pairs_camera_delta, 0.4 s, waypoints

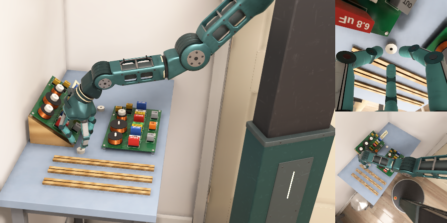R -270 86 1555, -7 85 52, 99 10 -3, 33, tips 0 -25 152, 21 12 152, -22 12 153. Base. Camera 949, 7 -85 -52

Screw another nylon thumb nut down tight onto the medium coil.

position x=-2 y=+29 z=+18 rotation rx=+0.0 ry=+0.1 rz=+0.0 grip=-1 thumb thumb_x=+0 thumb_y=+0 thumb_z=+1 index index_x=+0 index_y=+0 index_z=+0 middle middle_x=+0 middle_y=+0 middle_z=-1
